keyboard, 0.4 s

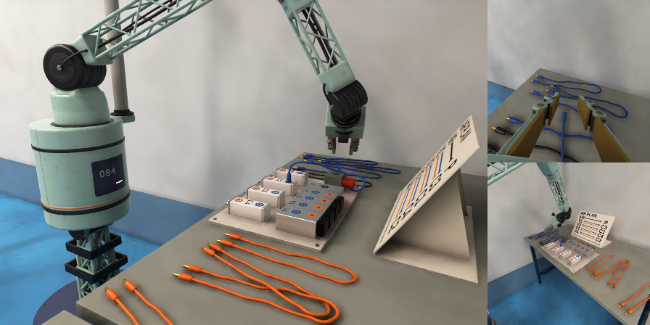R 370 315 1252, 22 62 75, 96 0 -29, 50. Base. Camera 1208, 0 29 96, 100 0 0

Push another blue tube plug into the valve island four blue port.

> f12
